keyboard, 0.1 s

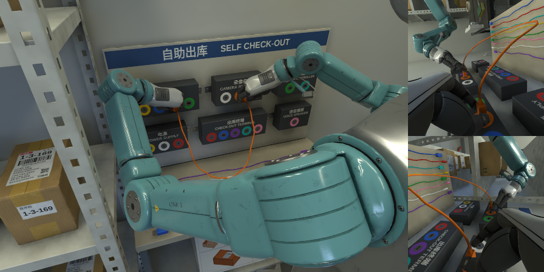R 125 347 749, -27 73 63, -93 -4 -35, 12, tips 17 28 124, 15 67 125, 7 44 69. L -103 346 711, 0 59 81, -100 6 -5, 0, tips 21 -39 122, 16 -62 126, 7 -45 63. Base. Camera 625, -1 54 84, 100 2 0

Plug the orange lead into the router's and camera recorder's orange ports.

R> d1 s2 e1 l1
